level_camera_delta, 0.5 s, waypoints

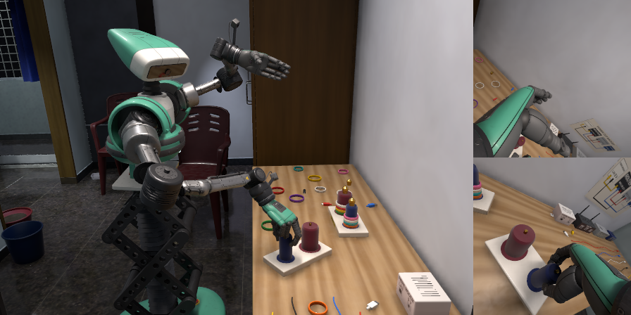R 130 651 1056, 1 100 0, 82 0 -57, 34, tips 15 23 124, 23 72 125, 7 72 125, -10 43 56, -22 42 51. L 117 131 1290, 46 20 -86, -83 -26 -50, 96, tips 15 12 123, 21 -106 124, 4 -106 125, -13 -107 122, -28 -104 102. Base. Camera 742, -1 33 94, 100 4 0

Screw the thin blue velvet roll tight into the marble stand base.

R500503500500625501485t503520495i499490498m500494498r500500500l500500500 L501500500500500500500t500500500 B500500500
